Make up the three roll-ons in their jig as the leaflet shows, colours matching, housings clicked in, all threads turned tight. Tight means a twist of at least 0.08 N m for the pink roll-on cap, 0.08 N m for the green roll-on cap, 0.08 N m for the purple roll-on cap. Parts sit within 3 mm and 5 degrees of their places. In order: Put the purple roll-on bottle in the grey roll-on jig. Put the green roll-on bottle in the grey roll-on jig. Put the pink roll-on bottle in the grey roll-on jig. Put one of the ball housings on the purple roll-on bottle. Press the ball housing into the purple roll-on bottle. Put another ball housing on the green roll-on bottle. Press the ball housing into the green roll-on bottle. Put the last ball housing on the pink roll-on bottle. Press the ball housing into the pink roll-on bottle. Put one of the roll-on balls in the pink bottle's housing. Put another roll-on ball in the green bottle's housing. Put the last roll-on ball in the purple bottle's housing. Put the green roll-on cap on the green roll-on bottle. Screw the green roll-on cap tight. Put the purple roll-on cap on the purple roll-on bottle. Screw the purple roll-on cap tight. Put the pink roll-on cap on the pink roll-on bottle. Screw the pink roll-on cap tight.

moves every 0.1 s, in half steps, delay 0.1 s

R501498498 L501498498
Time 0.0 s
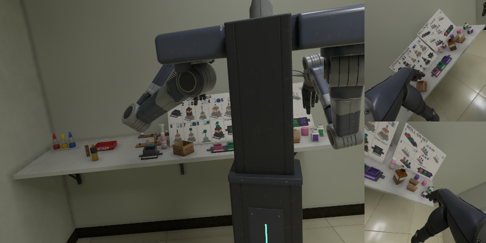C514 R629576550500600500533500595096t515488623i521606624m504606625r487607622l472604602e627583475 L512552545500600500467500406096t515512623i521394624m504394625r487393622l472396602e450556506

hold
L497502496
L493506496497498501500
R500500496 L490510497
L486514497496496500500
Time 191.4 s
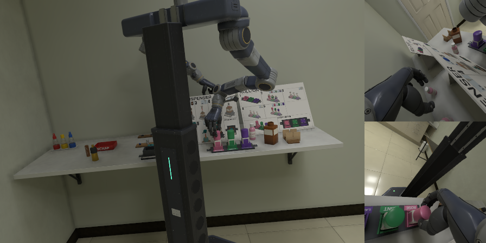C514 R533611609500600500436500423029t514524624i525568625m507569625r491540561l479540555e595543575 L537578694501600501401500511050t516486624i524421625m506421625r490460566l479461560e450487674

R499502497500590500500
R500502496500588500500r499501498l500501498e500532393
R500502496500588500500
R500502496500588500500
R499502497500588500500t505524493m499489496r500501499l500501499
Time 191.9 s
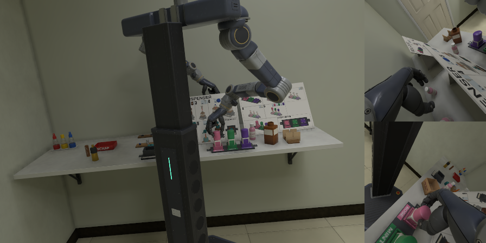C514 R533611609500600500400500498029t514524624i525568625m507569625r490541558l479541552e597552547 L537578694501600501401500511050t516486624i524421625m506421625r490460566l479461560e450487674

R499502497500576500500
R499500497500558500500t504521495i498490497m499490497r500501499
R501500498500536500500t501509498i499496499m500496499
R501500498500516500500t499500500i500501500m501501500r500499501l500499501
R499500497500506500500t499498500i500502500m501502500r500499501
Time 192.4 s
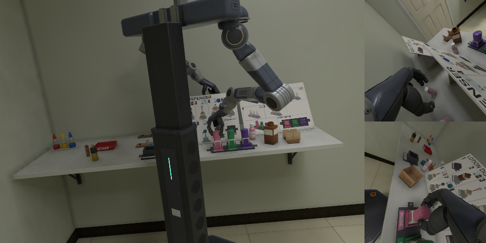C514 R533611609500600501416499555030t515524624i525568625m506568625r490542557l478542551e591555527 L537578694501600501401500511050t516486624i524421625m506421625r490460566l479461560e450487674

Rt500497500i500503500m500503500
Rt500497500i500504500m500504500
Rt501494500i500508500m500507500r500500502l501500502
Rr500498503l500500502
Rt501497500i499504500r500499505l501499505
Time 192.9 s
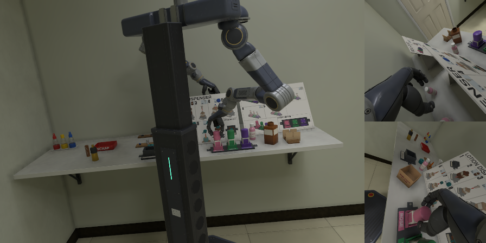C514 R533611609500600501419499559041t514519624i525574626m507575625r490541558l478541553e590555527 L537578694501600501401500511050t516486624i524421625m506421625r490460566l479461560e450487674

Rm499501500r500500504
R501500498500488500500r500500503l501499504
R499500497500464500500r500500502l500500502
R500500496498438499500r500500502
R502502497498414499500l500500501
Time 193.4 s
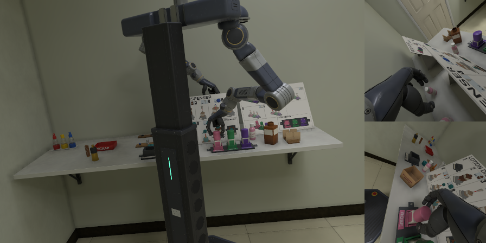C514 R533611609500600500412500548048t515516624i524578626m506578625r490539564l479539559e592555530 L537578694501600501401500511050t516486624i524421625m506421625r490460566l479461560e450487674

R499500497500398500500r500501501
R497498498502394501500
R497496498501394503500
R497496498500392500500
R497498496500392500500e478454627
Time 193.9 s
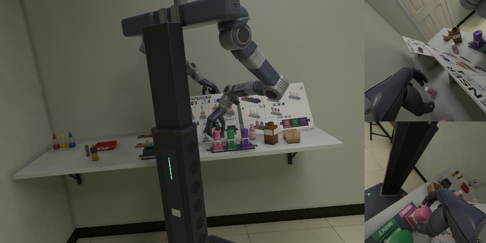C514 R533611609500600499409500459048t515516624i524578626m506578625r490540566l479539559e597549560 L537578694500600501401500511050t516486624i524421625m506421625r490460566l479461560e450487674

R499500497500394500500
R501500498500394500500
R499498497500392500500e445462584
R500498496502402501500
R502500497502422501500
